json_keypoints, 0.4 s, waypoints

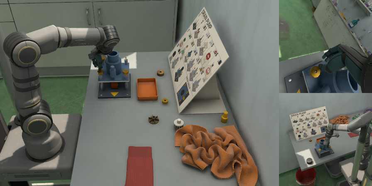R 257 286 107, 0 0 -100, -50 86 0, 21, tips 15 25 104, 18 59 106, 3 59 106. Base. Camera 410 -754 809, 1 77 -63, 100 -3 -1
{"arm": {"points": [257.4, 286.1, 227.0, 267.8, 268.1, 107.1, 247.2, 303.5, 106.9], "thumb": [14.7, 25.2, 103.7], "index": [18.2, 58.8, 105.5], "middle": [2.9, 58.7, 105.8]}, "base": [0.0, 0.0, 0.000]}

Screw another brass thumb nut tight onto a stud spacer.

{"arm": {"points": [270.0, 257.6, 226.6, 281.9, 237.3, 106.7, 258.3, 277.6, 106.6], "thumb": [11.1, 19.1, 104.5], "index": [18.2, 58.9, 105.5], "middle": [2.9, 57.9, 105.7]}, "base": [0.1, 0.0, 0.000]}
